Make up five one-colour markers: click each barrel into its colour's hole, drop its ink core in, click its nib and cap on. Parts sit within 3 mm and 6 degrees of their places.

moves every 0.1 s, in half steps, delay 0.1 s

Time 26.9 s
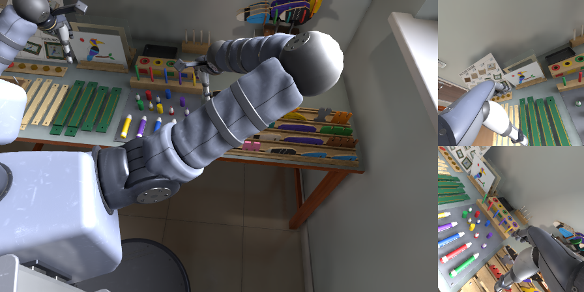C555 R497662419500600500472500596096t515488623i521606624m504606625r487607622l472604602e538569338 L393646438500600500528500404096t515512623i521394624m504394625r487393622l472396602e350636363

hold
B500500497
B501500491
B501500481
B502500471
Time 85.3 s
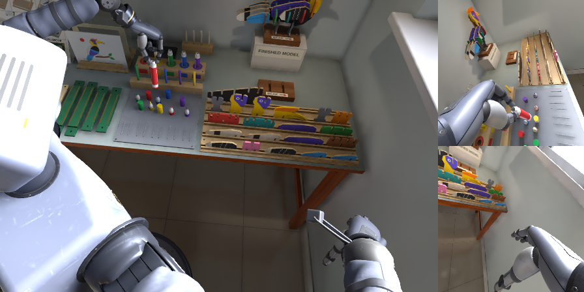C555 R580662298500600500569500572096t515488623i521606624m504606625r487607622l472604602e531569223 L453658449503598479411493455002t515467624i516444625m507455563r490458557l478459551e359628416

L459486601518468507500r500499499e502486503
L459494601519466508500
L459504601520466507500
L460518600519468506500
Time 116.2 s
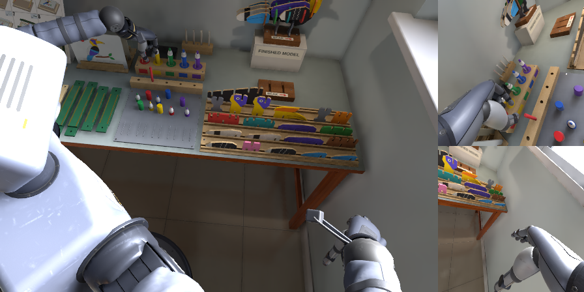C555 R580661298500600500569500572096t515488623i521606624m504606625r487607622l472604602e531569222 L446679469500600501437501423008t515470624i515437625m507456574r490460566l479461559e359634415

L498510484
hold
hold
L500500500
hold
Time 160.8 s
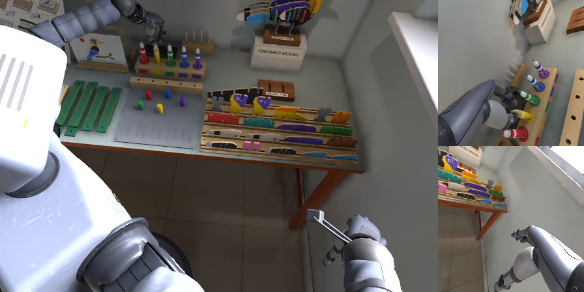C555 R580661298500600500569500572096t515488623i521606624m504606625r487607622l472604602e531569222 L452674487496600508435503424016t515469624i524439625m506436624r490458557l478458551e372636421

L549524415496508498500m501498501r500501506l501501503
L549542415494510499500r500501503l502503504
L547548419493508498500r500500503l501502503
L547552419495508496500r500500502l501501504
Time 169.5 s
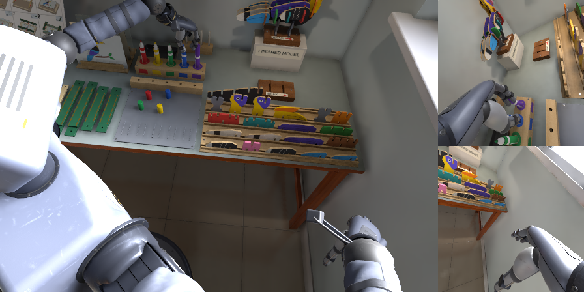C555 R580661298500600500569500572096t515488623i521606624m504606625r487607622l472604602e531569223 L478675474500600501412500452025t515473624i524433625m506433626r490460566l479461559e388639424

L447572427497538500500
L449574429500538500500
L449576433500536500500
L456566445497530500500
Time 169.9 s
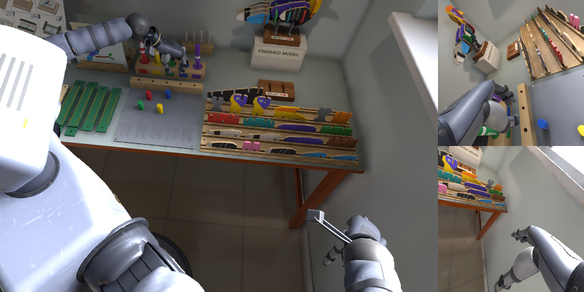C555 R580661298500600500569500572096t515488623i521606624m504606625r487607622l472604602e531569223 L467690459500600501402500478025t515473624i524433625m506433626r490460566l479461559e373643419

L467550460497522500500
L482532476498514501500
L492516486500508500500
L498506494
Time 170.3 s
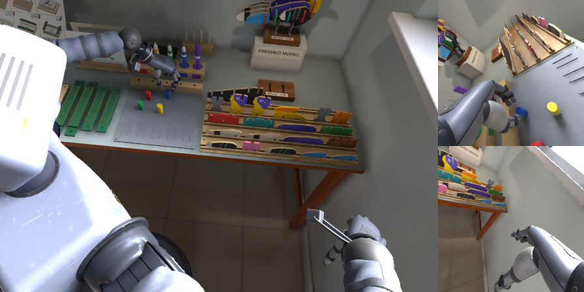C555 R580661298500600500569500572096t515488623i521606624m504606625r487607622l472604602e531569223 L462698453500600500401500490025t515473624i524433625m506433626r490460566l479461559e368644417

hold
hold
hold
hold
L500526500498500501500
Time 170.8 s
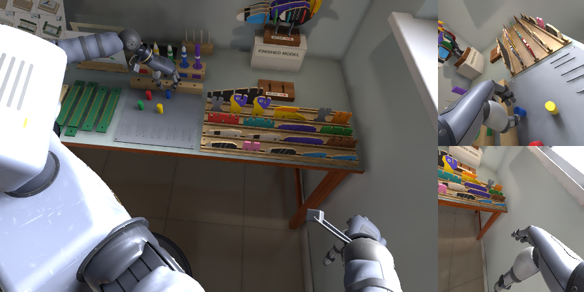C555 R580662298500600500569500572096t515488623i521606624m504606625r487607622l472604602e531569223 L462698453500600500400500490025t515473624i524433625m506433626r490460566l479461559e368644416

L498550501t500496500i500503500m500505500
L500542500t500495500i500504500m500506500
L498518501i500504500
Lt500496500i500504500m500506499
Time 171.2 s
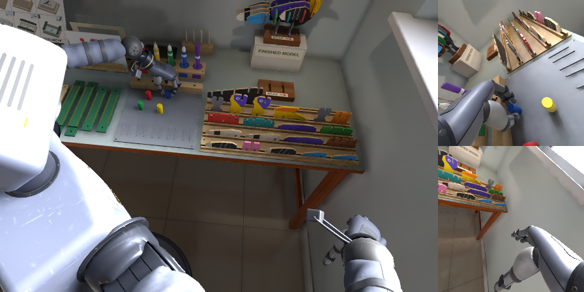C555 R580662298500600500569500572096t515488623i521606624m504606625r487607622l472604602e531569223 L462705453500600499400500490018t515470624i524436625m506437626r490460566l479461559e369647416

Lt500496500i500504500m500506499
Lt499501500i500504500m500501500
L501494502500498500500i500505500
L504470512500492500500t500494499i499501500m500502499
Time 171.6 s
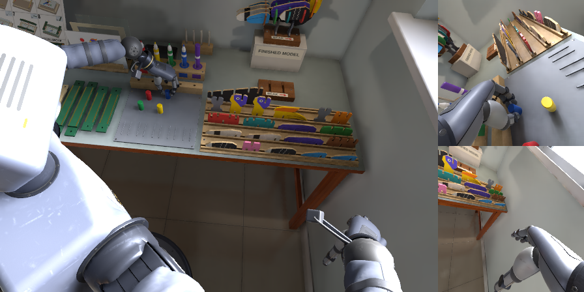C555 R580662298500600500569500572096t515488623i521606624m504606625r487607622l472604602e531569223 L462706453500600500400500490015t515470625i524439625m506440626r490460566l479461559e369647416

L511442527500486500500t501488497i499502499m500505498r500499498l500499498
L518426547500476500500t501489497i499501499m500504498r500500497l501500497e520476517
L524422562501468502500t501490497i499503498m500505498l501499497
L526424571500464503500i499505499r500500497l501499498
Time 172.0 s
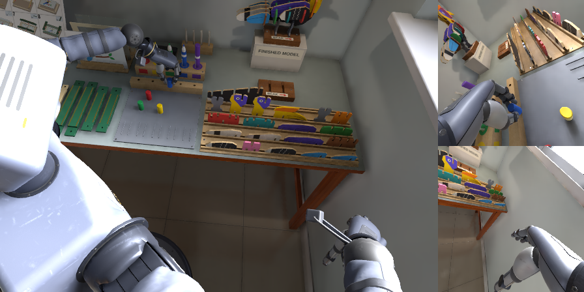C555 R580661298500600500569500572096t515488623i521606624m504606625r487607622l472604602e531569223 L465691462499600500404499474013t516467624i524439625m506440626r490460563l479461557e373642419

L527428572498464501500i499505498m500506497r500500497l500500498
L525432574500462500500m500506498l500500498
L525438574501462502500t500490497i499505498r500500497l500500498
L527442572501462502500t500488497m500506498l500499498
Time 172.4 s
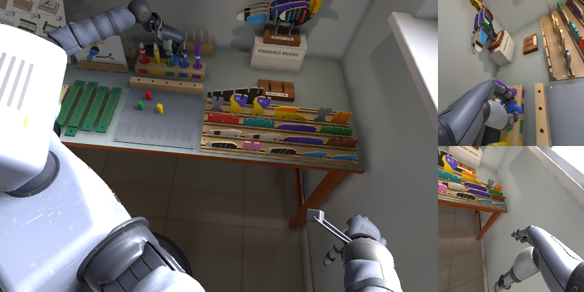C555 R580662298500600500569500572096t515488623i521606624m504606625r487607622l472604602e531569223 L471677478499600498414498448012t516467624i524439625m506440625r490460560l479460554e385639423

L527450569501464502500t500487496i499506498m500507497r500499497l500499498
L522468559503470500500l500499498
L515486544503478500500
L508498527500486500500r500499499l500499499
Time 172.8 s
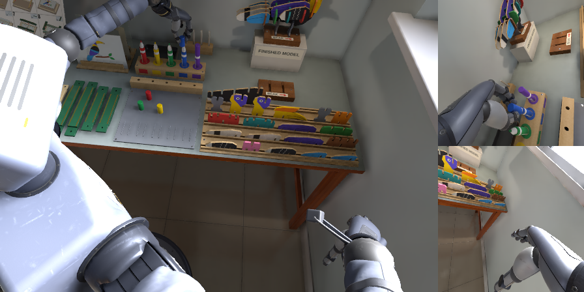C555 R581662298500600500569500572096t515488623i521606624m504606625r487607622l472604602e531569223 L475669490499600498427498432012t516467624i524439625m507440626r490459557l478459552e395636425

L504500512500494500500
L501500504
Lr499499499
L500500500502500499500
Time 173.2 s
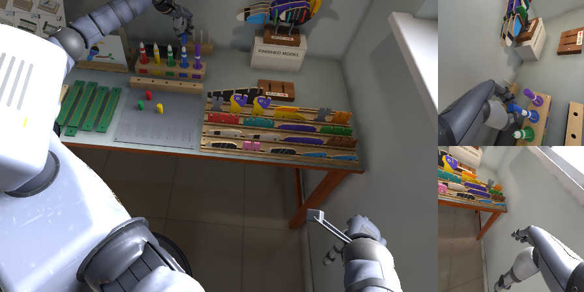C555 R580662298500600500569500572096t515488623i521606624m504606625r487607622l472604602e531569223 L476669492499600498430498429012t516467624i524439625m507440626r490458557l478458551e399635426

hold
L500500500
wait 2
L498504501
L498510501
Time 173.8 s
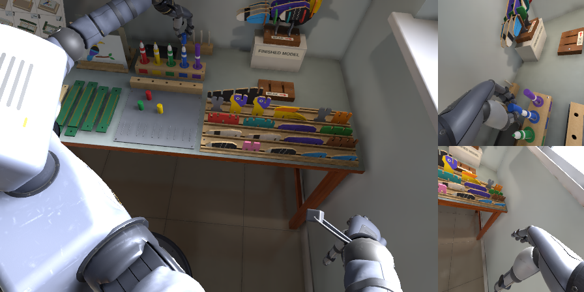C555 R580662298500600500569500572096t515488623i521606624m504606625r487607622l472604602e531569223 L476669492499600499430499428012t516467624i524439625m507440626r490458556l478458551e399635426

L497518500t500488497i499505499m499507497r500499499
L499522498
L499526498
L499526498
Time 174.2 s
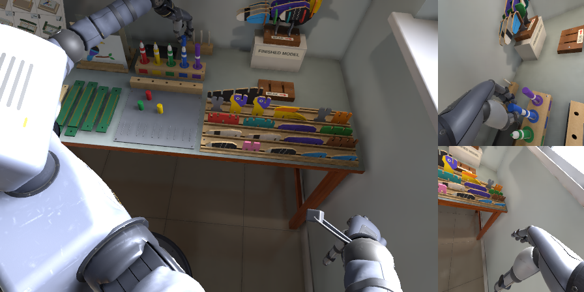C555 R580662298500600500569500572096t515488623i521606624m504606625r487607622l472604602e531569223 L476673492499600499430499428012t516467625i524439625m506440625r490457556l478458551e399636425

L500524497
L500522497t500492498i499504499m500505498
L499514498t500497499i500501499m500502499
L500506500t500501500i500499500m500499500
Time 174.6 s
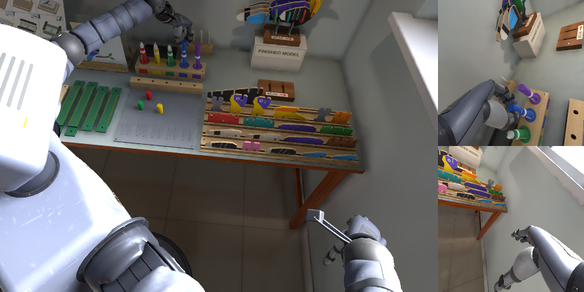C555 R580662298500600500569500572096t515488623i521606624m504606625r487607622l472604602e531569223 L476678492499600499430498428012t516467625i524439625m506440626r490457556l478458551e398639425

L500500500t500502500i500498500m500498500
L500494500t500503500i500497500m500497500
L500474497502500499500t500504500i500496500m500496500
L502458493t499493500i500505500m501505500r500503510l501503509e492480506
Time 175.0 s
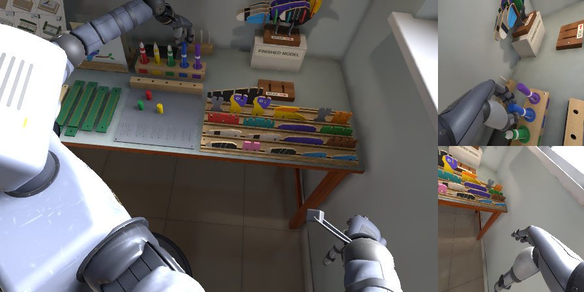C555 R580662298500600500569500572096t515488623i521606624m504606625r487607622l472604602e531569223 L476678492499600499430499428018t516470625i524436625m506438626r490457556l478458551e398638425

L502468496t499493500i500505500m500506500
Lt500493500
L500502500t500493500i500506500m500506500r500500503l500500502
L500506500t500494500m500506500
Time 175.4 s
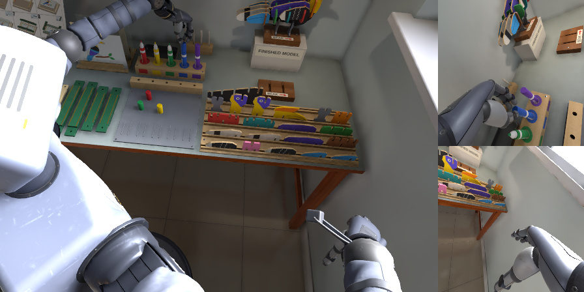C555 R580662298500600500569500572096t515488623i521606624m504606625r487607622l472604602e531569223 L476673491500600500430499428007t515464625i524440625m506443626r490460565l479461560e397636425

L500512500t500494500i500506500m500506500
L499516498t500496499i500506499m500504499
L499520498t500494498i499503499m500502499l500500499
L497528500t501491497i499503499m500503499r500500498l500500498
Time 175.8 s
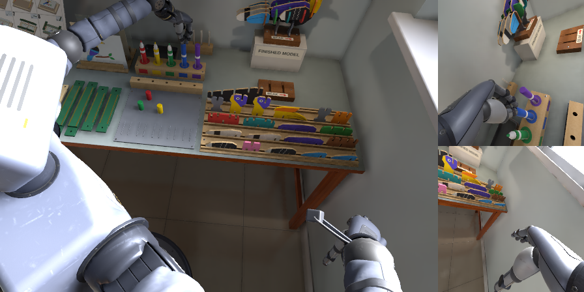C555 R580661298500600500569500572096t515488623i521606624m504606625r487607622l472604602e531569223 L476674491500600500430500428000t515459625i524447625m506449625r490460566l479461560e397637425

L497536500t501491497r500500497l501500497
L497540500m500501500
L498540501r500500497l501499497
hold
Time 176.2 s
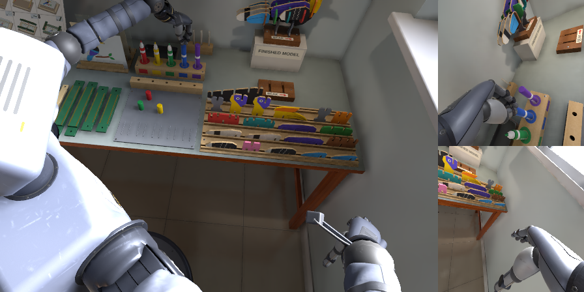C555 R580661297500600500569500572096t515488623i521606624m504606625r487607622l472604602e531569223 L476675491501600501430502428000t515457624i524448625m506451623r490460563l479461557e397638425

hold
L497540502r500499498l500499499
hold
hold
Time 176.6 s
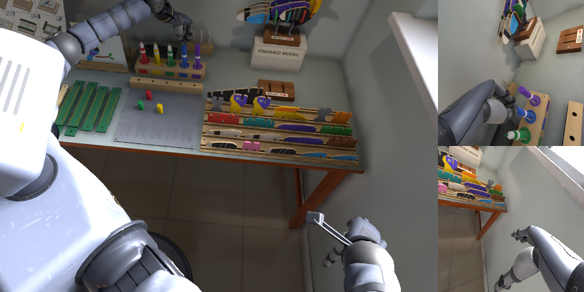C555 R580661297500600500569500572096t515488623i521606624m504606625r487607622l472604602e531569223 L476675491501600501430502428000t515457624i524448625m506450623r490460561l479460555e397638425

hold
hold
hold
hold
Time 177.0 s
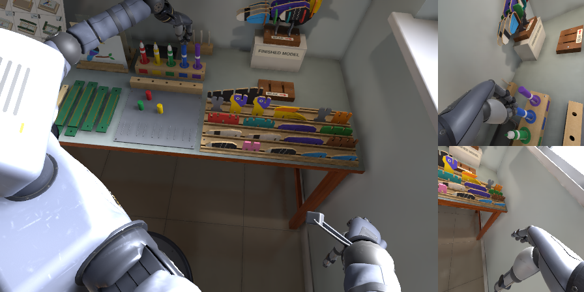C555 R580661297500600500569500572096t515488623i521606624m504606625r487607622l472604602e531569223 L476675491501600501430502428000t515457624i524448625m506450623r490459560l479459554e397638425

hold
hold
hold
hold
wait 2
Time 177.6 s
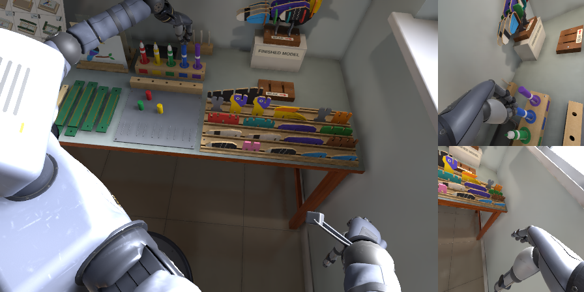C555 R580661297500600500569500572096t515488623i521606624m504606625r487607622l472604602e531569223 L476675491501600501430502428000t515457624i524448625m506450623r490459560l479459554e397638425

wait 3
L498516504t501495498i499500499m500500501
L497494502t500504500i500494500m500493502r500500502l500500502
L488474487498502501500t500514500i501488500m500485501r500502503
L471460462500504500500t500517500i501487500m500484501r500502504l501502504
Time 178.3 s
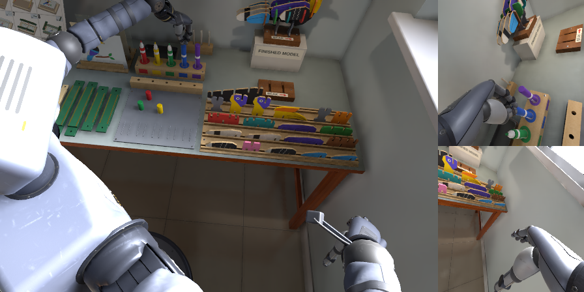C555 R580662298500600500569500572096t515488623i521606624m504606625r487607622l472604602e531569223 L476674491499600500430499429000t515458624i523445625m506447625r490459561l478459555e395637425

L454476432500506500500t500513500i500490500r500501503
L442506416500506500500l500501503
L438530411499508498500r500499501e392498474
L440540415497508500500r500499501l500500501e397488470
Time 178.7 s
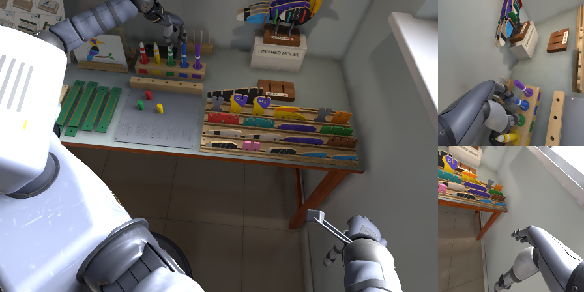C555 R580661298500600500569500572096t515488623i521606624m504606625r487607622l472604602e531569223 L466671476500600501427500431025t515473624i524433625m506433625r490461565l479461559e376637422

L440546415497508500500
L440550415498508501500
L442552416500508500500
L444554419499508498500
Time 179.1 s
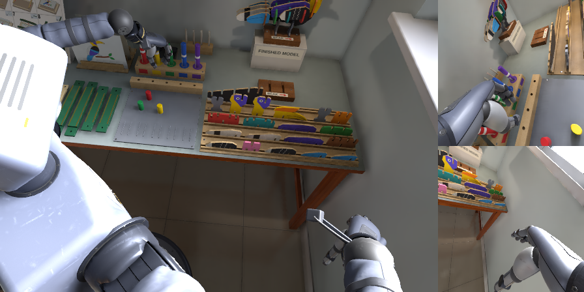C555 R580661298500600500569500572096t515488623i521606624m504606625r487607622l472604602e531569223 L453681458499600500423500436026t515474624i524433625m506433625r490460566l479461560e357632414

L445556421497508500500
L448558424498508501500
L457552437498506501500
L467544453498504501500
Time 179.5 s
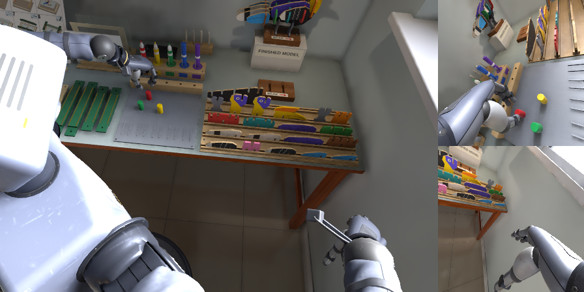C555 R580661298500600500569500572096t515488623i521606624m504606625r487607622l472604602e531569223 L442693441500600500420500440026t515474624i524433625m506433625r490460566l479461560e346624408

L479528473
L490516487
hold
hold
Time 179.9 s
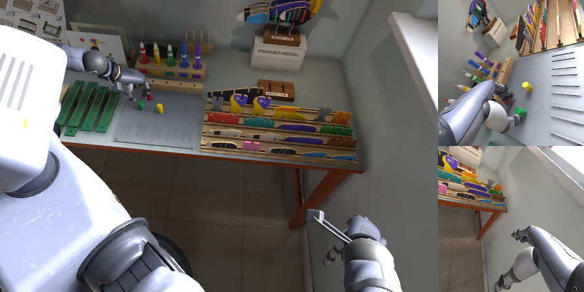C555 R580661298500600500569500572096t515488623i521606624m504606625r487607622l472604602e531569223 L438698436499600500419499441026t515474624i524433625m506433625r490460566l479461560e344622406

hold
hold
hold
L500518500
L500534500502502499500
